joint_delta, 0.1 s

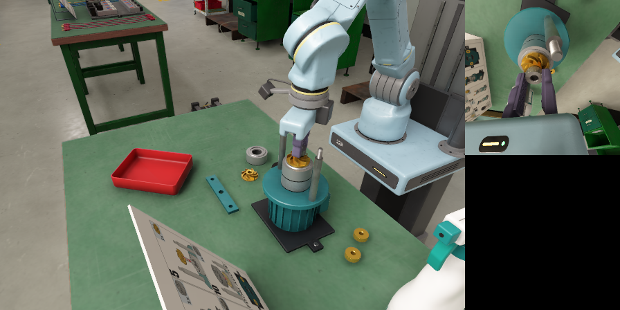R joints -14 31 15 81 -32 83 -119, 567 219 1024, 0 0 -100, -82 -57 1, 23. Torso joints 452. Camera 901 626 1364, -33 -74 -58, -90 43 -2

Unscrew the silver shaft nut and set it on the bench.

R540510559494468511255477
